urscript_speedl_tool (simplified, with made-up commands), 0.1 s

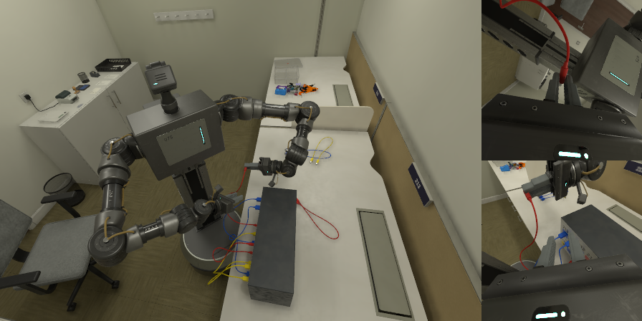R -88 830 598, 64 45 62, 76 -23 -61, 25. L -39 828 779, -95 16 27, -23 -94 -24, 11. Base. Camera 1127, -6 71 70, 100 9 0

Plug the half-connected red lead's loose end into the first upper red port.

right: speedl(in_tool([0.131, -0.025, -0.063, 0.45, 0.30, -0.52]), a=5)
right: rq_move(196)
left: speedl(in_tool([0.143, 0.082, -0.028, 0.43, -0.10, 0.00]), a=5)
left: rq_move(254)
set_base([0.000, 0.000, 0.00])
